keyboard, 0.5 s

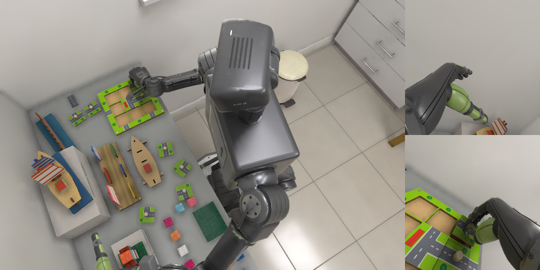R -308 1081 707, -27 93 23, -52 -34 78, 8, tips 14 34 124, 23 55 125, 6 59 125, -10 42 58, -21 41 53. L -270 625 -25, -76 28 59, 65 26 71, 96, tips 15 12 123, 21 -106 124, 4 -106 125, -13 -107 122, -28 -104 102. Base. Camera 1136, 0 93 38, 100 0 0

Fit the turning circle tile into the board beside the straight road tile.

R> d4 f12 s1 k2 l1 x8
